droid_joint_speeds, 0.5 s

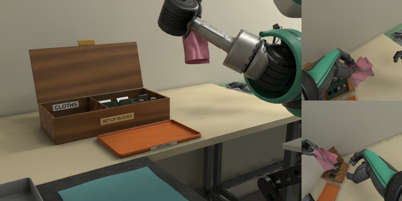R joints 85 76 -79 120 136 -12 32, 519 -100 220, -1 98 -19, 100 1 -1, 30, tips 15 25 124, 24 69 125, 6 70 125, -10 40 66, -21 40 60. L joints 133 38 -89 91 92 -82 58, 556 87 344, -1 -18 -98, -100 0 1, 0, tips 17 -42 123, 23 -57 124, 6 -56 124, -10 -43 56, -22 -42 51. Torso joints 201. Base. Camera -514 946 434, 82 -50 -27, -52 -85 -1

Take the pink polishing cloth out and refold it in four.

[-0.07, -0.01, 0.06, 0.00, 0.08, 0.02, -0.07, 0.69, 0.000, 0.000, 0.000, 0.000, 0.000, 0.000, 0.000, 0.000, 0.000, 0.000, 0.000, 0.000, 0.000, 0.000, 0.000, -0.01, -0.06, 0.01, -0.04, -0.02, 0.01, 0.03, 1.00, 0.000, 0.000, 0.000, 0.000, 0.000, 0.000, 0.000, 0.000, 0.000, 0.000, 0.000, 0.000, 0.000, 0.000, 0.000, 0.000, 0.000, 0.000, 0.000]
